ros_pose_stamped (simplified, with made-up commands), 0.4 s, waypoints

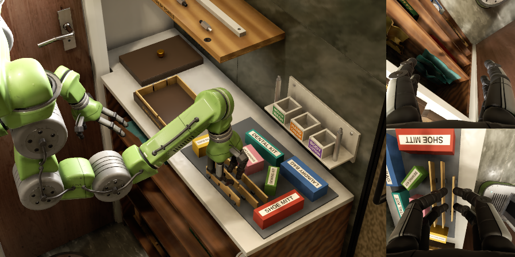R 535 -263 900, 16 -7 -98, -98 -13 -15, 9, tips 18 -13 146, 18 12 147, -18 12 146, -18 -12 146. L 350 204 771, 37 1 -93, -70 66 -27, 126, tips 18 74 147, 18 -74 147, -18 -74 147, -18 74 147. Base. Camera -105 -1255 2152, 35 65 -68, 88 -48 -1
right_pose: {position: {x: 0.5350, y: -0.2628, z: 0.8996}, orientation: {x: -0.748, y: 0.657, z: -0.086, w: 0.026}}
right_gripper: {position: 0.0087}
right_thumb: {thumb_x: 0.0184, thumb_y: -0.0125, thumb_z: 0.1465}
right_index: {index_x: 0.0184, index_y: 0.0122, index_z: 0.1469}
right_middle: {middle_x: -0.0184, middle_y: 0.0124, middle_z: 0.1465}
right_ring: {ring_x: -0.0184, ring_y: -0.0124, ring_z: 0.1465}
left_pose: {position: {x: 0.3500, y: 0.2045, z: 0.7706}, orientation: {x: -0.408, y: 0.894, z: -0.072, w: 0.173}}
left_gripper: {position: 0.1261}
left_thumb: {thumb_x: 0.0184, thumb_y: 0.0740, thumb_z: 0.1466}
left_index: {index_x: 0.0184, index_y: -0.0741, index_z: 0.1465}
left_middle: {middle_x: -0.0184, middle_y: -0.0741, middle_z: 0.1465}
left_ring: {ring_x: -0.0184, ring_y: 0.0741, ring_z: 0.1465}
base: {forward: 0.0000, left: 0.0000, turn_left: 0.000}

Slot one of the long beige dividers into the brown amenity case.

right_pose: {position: {x: 0.5663, y: -0.2242, z: 0.8902}, orientation: {x: -0.737, y: 0.675, z: -0.001, w: 0.001}}
right_gripper: {position: 0.0095}
right_thumb: {thumb_x: 0.0184, thumb_y: -0.0127, thumb_z: 0.1470}
right_index: {index_x: 0.0184, index_y: 0.0124, index_z: 0.1470}
right_middle: {middle_x: -0.0184, middle_y: 0.0123, middle_z: 0.1468}
right_ring: {ring_x: -0.0184, ring_y: -0.0123, ring_z: 0.1468}
left_pose: {position: {x: 0.3498, y: 0.2045, z: 0.7706}, orientation: {x: -0.408, y: 0.894, z: -0.072, w: 0.174}}
base: {forward: 0.0000, left: 0.0001, turn_left: 0.000}
